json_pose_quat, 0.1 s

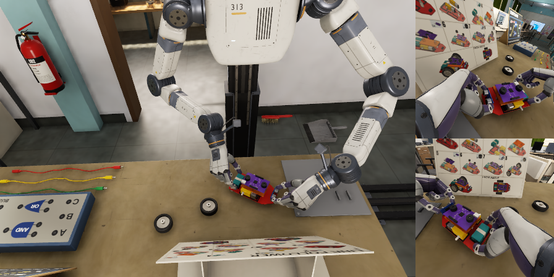R 380 -60 25, 16 51 -84, 96 -27 2, 34, tips 20 14 124, 16 82 125, 6 44 73, -10 40 65, -22 40 58. L 459 68 45, -40 -66 -63, -86 52 0, 23, tips 15 -20 124, 15 -72 125, 6 -44 68, -10 -41 60, -21 -40 54. Base. Camera 932 -108 771, -72 -5 -70, -1 100 -7
{"right": {"position": [0.380, -0.060, 0.025], "rotation": [0.160, -0.762, -0.583, -0.230], "gripper": 0.034, "thumb": [0.020, 0.014, 0.124], "index": [0.016, 0.082, 0.125], "middle": [0.006, 0.044, 0.073], "ring": [-0.010, 0.040, 0.065], "little": [-0.022, 0.040, 0.058]}, "left": {"position": [0.459, 0.068, 0.045], "rotation": [0.372, 0.443, -0.788, 0.212], "gripper": 0.023, "thumb": [0.015, -0.020, 0.124], "index": [0.015, -0.072, 0.125], "middle": [0.006, -0.044, 0.068], "ring": [-0.010, -0.041, 0.060], "little": [-0.021, -0.040, 0.054]}, "base": [0.000, 0.000, 0.000]}

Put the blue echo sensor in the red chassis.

{"right": {"position": [0.378, -0.061, 0.015], "rotation": [0.161, -0.765, -0.583, -0.220], "gripper": 0.032, "thumb": [0.015, 0.015, 0.124], "index": [0.015, 0.079, 0.125], "middle": [0.006, 0.044, 0.072], "little": [-0.021, 0.040, 0.058]}, "left": {"position": [0.460, 0.068, 0.040], "rotation": [0.372, 0.443, -0.788, 0.211], "gripper": 0.007, "thumb": [0.016, -0.033, 0.122], "index": [0.017, -0.059, 0.123], "middle": [0.006, -0.044, 0.066], "ring": [-0.010, -0.042, 0.058], "little": [-0.021, -0.041, 0.053]}}
